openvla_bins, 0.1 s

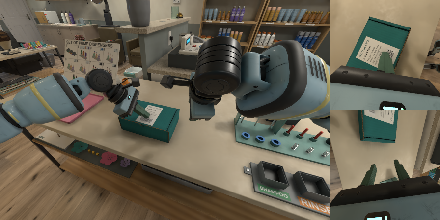R 88 -2 410, 1 32 95, 2 -95 32, 50. L -77 20 519, 62 53 58, -14 80 -58, 0. Base. Camera 1227, 0 -78 -62

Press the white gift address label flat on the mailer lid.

137 126 126 126 127 128 122 128 128 128 128 128 128 1 128 128 128
